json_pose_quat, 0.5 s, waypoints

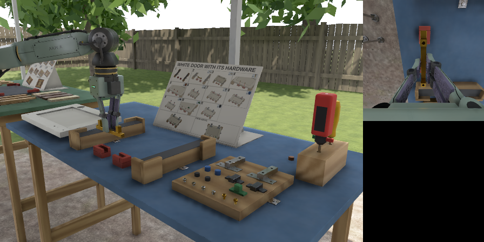R 802 -109 111, 0 0 -100, 100 0 0, 12. Base. Camera 327 -889 360, 68 68 -26, 71 -71 0
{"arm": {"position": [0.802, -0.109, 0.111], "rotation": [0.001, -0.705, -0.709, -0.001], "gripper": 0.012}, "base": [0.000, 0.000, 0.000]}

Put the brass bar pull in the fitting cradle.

{"arm": {"position": [0.805, -0.107, 0.062], "gripper": 0.000}}
